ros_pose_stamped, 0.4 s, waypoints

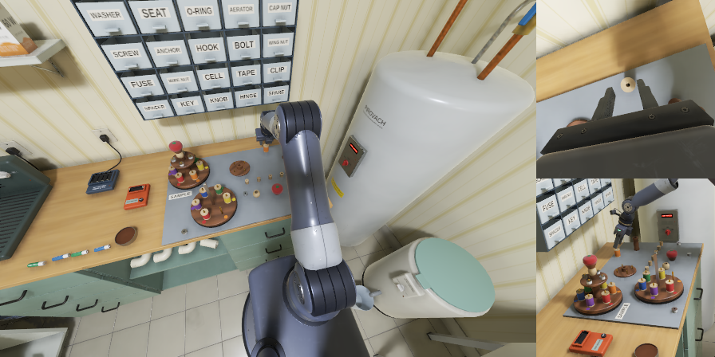R 749 2 82, 45 -1 -89, 0 -100 1, 42. Base. Camera 24 144 700, 61 -13 -78, -20 -98 1
pose: {position: {x: 0.7488, y: 0.0024, z: 0.0818}, orientation: {x: 0.973, y: 0.001, z: 0.232, w: 0.003}}
gripper: {position: 0.0416}
base: {forward: 0.0000, left: 0.0000, turn_left: 0.000}

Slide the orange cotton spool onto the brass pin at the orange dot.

pose: {position: {x: 0.7570, y: -0.0004, z: 0.0773}, orientation: {x: 0.971, y: -0.001, z: 0.239, w: 0.003}}
